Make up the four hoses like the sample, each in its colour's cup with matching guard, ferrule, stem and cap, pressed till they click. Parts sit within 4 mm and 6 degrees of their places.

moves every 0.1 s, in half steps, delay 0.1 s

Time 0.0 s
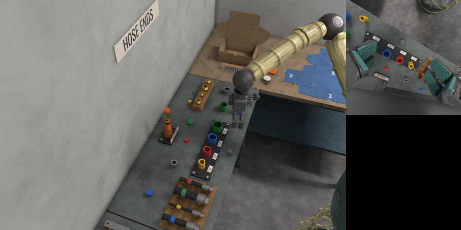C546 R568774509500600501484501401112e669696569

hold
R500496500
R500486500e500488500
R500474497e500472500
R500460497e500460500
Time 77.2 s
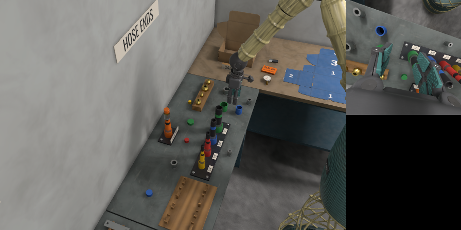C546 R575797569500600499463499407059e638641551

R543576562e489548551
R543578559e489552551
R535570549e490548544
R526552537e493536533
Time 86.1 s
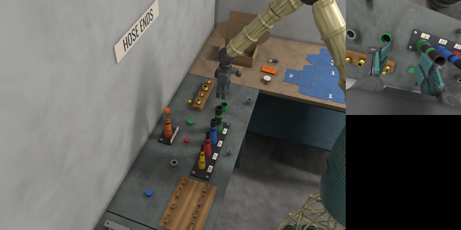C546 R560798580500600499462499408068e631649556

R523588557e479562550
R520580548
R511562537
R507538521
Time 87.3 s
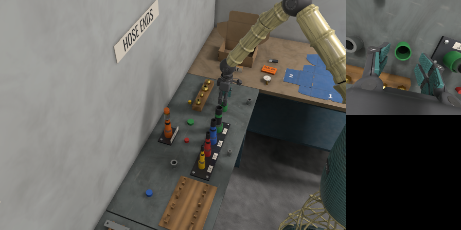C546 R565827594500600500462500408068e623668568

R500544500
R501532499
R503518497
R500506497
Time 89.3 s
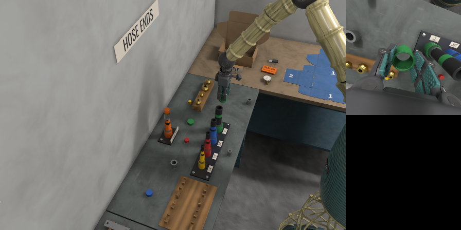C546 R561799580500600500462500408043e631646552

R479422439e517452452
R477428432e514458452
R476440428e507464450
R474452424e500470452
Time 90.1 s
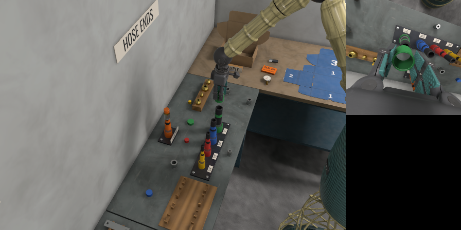C546 R552777553500600500462500408043e632633534

R500500500500498500500
hold
R500502500
R503520500
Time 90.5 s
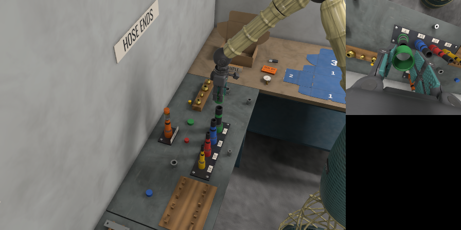C546 R552777553500600500462500407043e632633535

R506540500
R506550500
R504550499
R503538497
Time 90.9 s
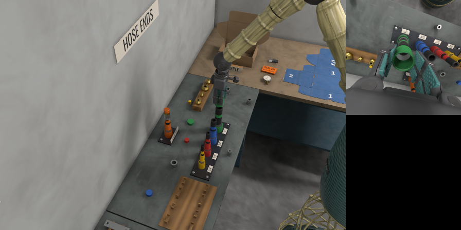C546 R552786554500600500462500407043e626637536

R503530497
R501536499
R500552500
R500572500
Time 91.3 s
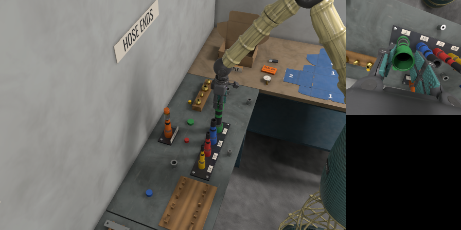C546 R553795553500600500462500407043e620642537

R500580500e455546517
R501582499
R501574499
R501556499
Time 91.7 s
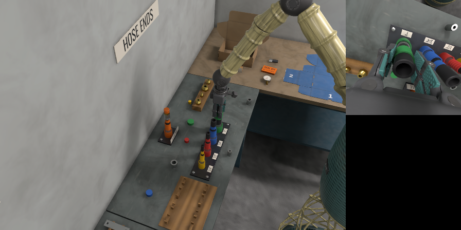C546 R553812553500600500462500407043e610652540

R501534499
R501514499
hold
hold
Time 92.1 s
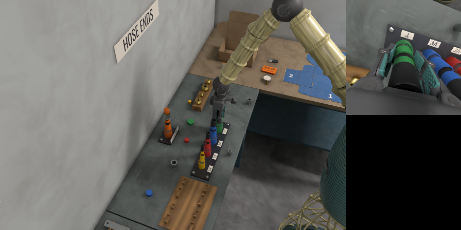C546 R553818553500600500462500407043e607655541

R500500500500502500518
hold
R501500499500500500500
hold
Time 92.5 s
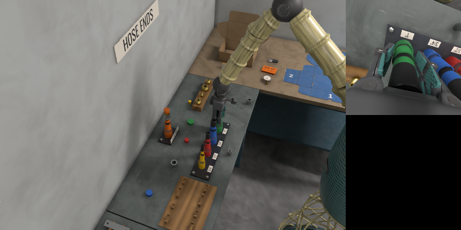C546 R553819554500600500462500408061e607655541

R500486500
R500466500
R500438500
R499414499
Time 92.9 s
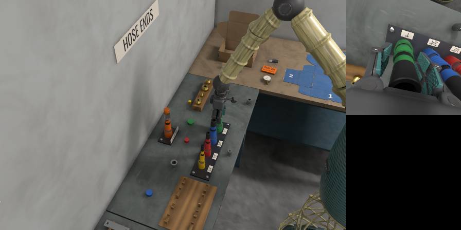C546 R553814554500600500462500408061e612651540

R500402497
R501400493e562444486
R507422470500500500483
R517462435
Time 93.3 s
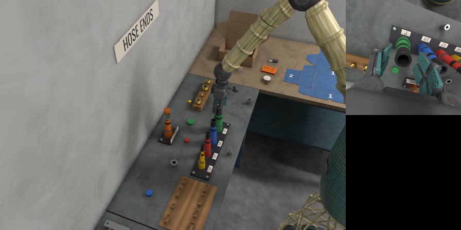C546 R553793552499600500462500408061e624638536

R524492408
R524502400500500497500
R522520409
R521550425
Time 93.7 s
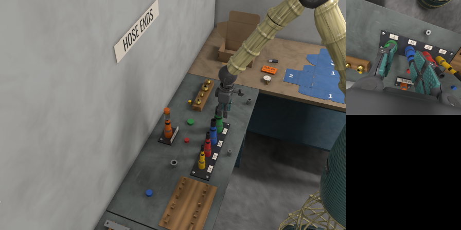C546 R558791533500600501462501407044e621633522

R520574435
R517580441
R515580442
R517580443
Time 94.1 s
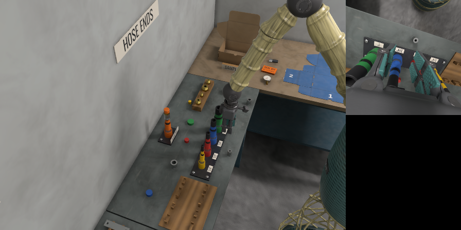C546 R562807519501600500462501407044e607641514

R515570450
R510554465
R506530480
R503510492
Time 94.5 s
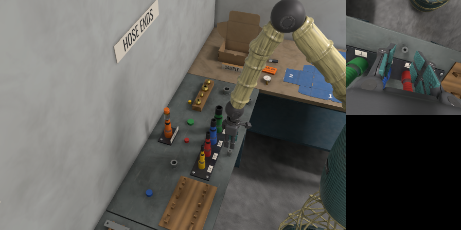C546 R564821510501600500462501407044e596648508

hold
R500500500
hold
R500512500
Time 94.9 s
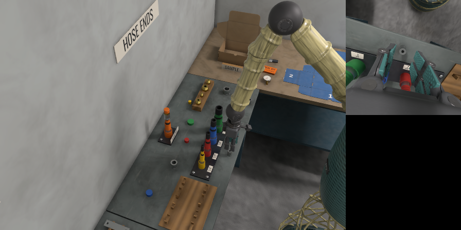C546 R564822510500600500462500407044e596649508

R500532503
R500552503
R500560503
R500554500
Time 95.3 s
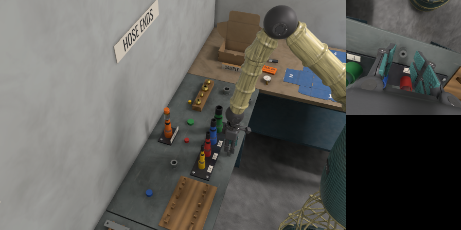C546 R564830510501600500462500407044e589657508

R501540499
R500526500
R500514500
R500506500
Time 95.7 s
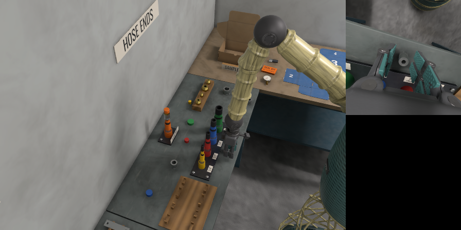C546 R564838510501600500462500407044e585663508

hold
hold
R500498500500500500460
R500500500500500500460
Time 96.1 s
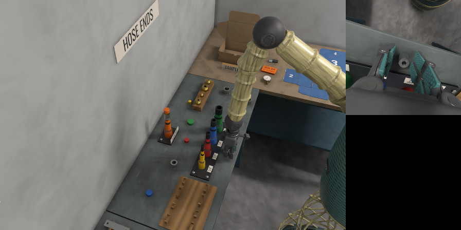C546 R564838510500600500462500407044e584663508

R499500499500500500460
R500500497500500500470
R501498499
hold
